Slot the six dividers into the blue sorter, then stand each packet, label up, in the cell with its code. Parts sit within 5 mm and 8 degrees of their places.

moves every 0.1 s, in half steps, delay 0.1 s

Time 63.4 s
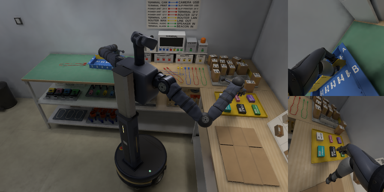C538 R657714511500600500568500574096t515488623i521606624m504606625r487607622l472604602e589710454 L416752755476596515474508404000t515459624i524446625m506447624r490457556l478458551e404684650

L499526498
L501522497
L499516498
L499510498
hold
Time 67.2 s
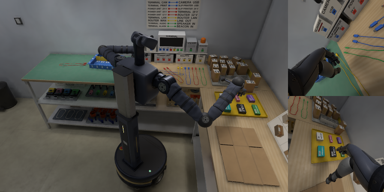C538 R657714511500600500568500574096t515488623i521606624m504606625r487607622l472604602e589710454 L473728680467594505488501401011t515466625i524440625m507440625r490460566l479461559e405679651

hold
hold
hold
hold
B503500495
B507500486
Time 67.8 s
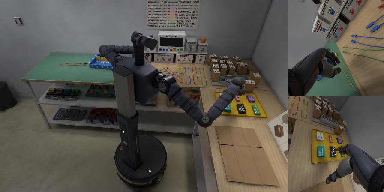C538 R657714511500600500568500574096t515488623i521606624m504606625r487607622l472604602e589710454 L474729679467594504488500401011t515466625i524440625m507440625r490460566l479461559e407679652

B513500475
R503502501 L504500502501500502500 B518499466
R503502498 L505500501 B524499457
B528499449
B532498442
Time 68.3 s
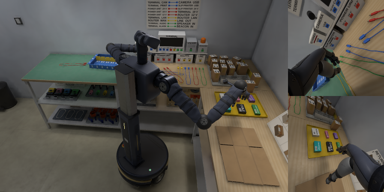C538 R660714496500600500576500565096t515488623i521606624m504606625r487607622l472604602e586710448 L498728686467594509476500403011t515466625i524440625m507440625r490460566l479461559e431679668

B535498434
R501500497 L502500499 B539497429
R501502497 B541497425
L503500498 B543497421
B544497420
